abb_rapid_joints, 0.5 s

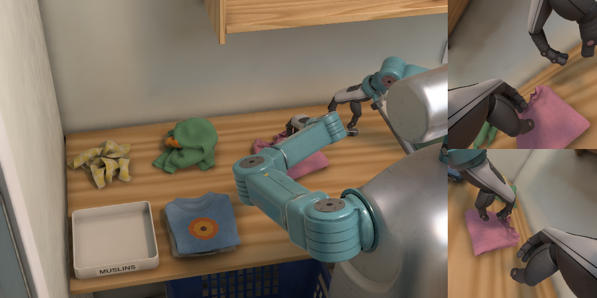R joints 75 39 -70 85 65 -58 13, 599 -171 112, 0 0 -100, 85 53 0, 24, tips 15 27 124, 21 66 125, 4 66 125. L joints 74 6 -85 80 18 -77 81, 597 -26 85, 24 0 -97, -97 -2 -24, 24, tips 15 -27 124, 21 -66 125, 4 -67 125. Torso joints 329. Base. Camera -586 760 1234, 69 -33 -64, -42 -91 1
T_ROB_R: MoveAbsJ [74.6,38.9,-70.0,85.4,65.4,-58.1,12.6], vmax, fine, tool0;
T_ROB_R: g_MoveTo 24.2;
T_ROB_R: Set_thumb [14.9,27.2,124.0];
T_ROB_R: Set_index [20.9,66.2,125.2];
T_ROB_R: Set_middle [4.4,66.5,124.9];
T_ROB_L: MoveAbsJ [74.2,6.2,-84.6,79.8,18.2,-76.6,80.5], vmax, fine, tool0;
T_ROB_L: g_MoveTo 24.3;
T_ROB_L: Set_thumb [14.8,-27.3,124.2];
T_ROB_L: Set_index [20.8,-66.5,125.4];
T_ROB_L: Set_middle [4.5,-66.6,125.3];
Set_torso [328.8];
Set_base [0.0,0.0,0.0];

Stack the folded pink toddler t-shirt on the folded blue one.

T_ROB_R: MoveAbsJ [74.7,38.9,-70.0,85.4,65.3,-58.2,12.7], vmax, fine, tool0;
T_ROB_R: g_MoveTo 24.0;
T_ROB_R: Set_thumb [14.8,26.9,124.1];
T_ROB_R: Set_index [21.1,66.6,124.9];
T_ROB_R: Set_middle [4.4,66.3,124.8];
T_ROB_L: MoveAbsJ [70.5,8.2,-85.6,89.2,15.8,-83.4,83.9], vmax, fine, tool0;
T_ROB_L: g_MoveTo 24.1;
T_ROB_L: Set_thumb [14.8,-27.0,124.4];
T_ROB_L: Set_index [20.9,-66.7,125.2];
Set_base [0.0,-0.1,0.0];
